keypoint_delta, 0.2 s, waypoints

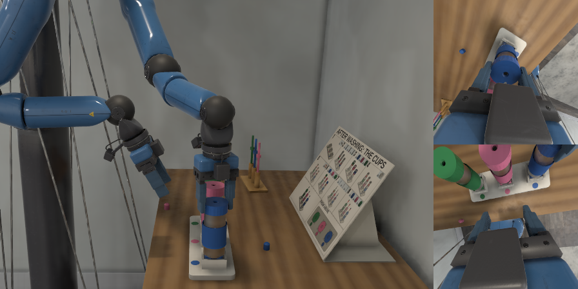R -124 412 1077, 48 88 6, 5 5 -100, 73. L 10 418 973, 1 100 0, -93 1 -36, 59. Base. Camera 586, 1 27 96, 100 -3 0

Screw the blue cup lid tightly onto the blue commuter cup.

R500500500 L500501500507500514492500487 B500500500
